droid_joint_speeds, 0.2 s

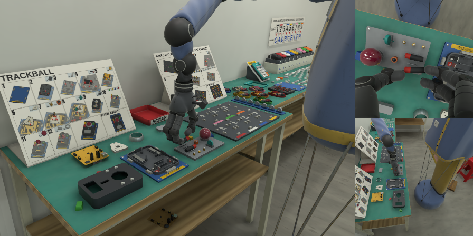R joints 90 30 -114 125 -70 -13 101, 538 -89 36, -1 0 -100, 14 99 -1, 37, tips 0 -30 159, 15 32 161, -15 25 158. Torso joints 743. Camera 166 733 483, 40 -83 -38, -90 -44 3

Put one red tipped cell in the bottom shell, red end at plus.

[0.13, -0.18, -0.06, 0.01, 0.07, 0.07, -1.38, 0.86, 0.000, 0.000, 0.000, 0.000, 0.000, 0.000, 0.000, 0.000, 0.000, -0.005]
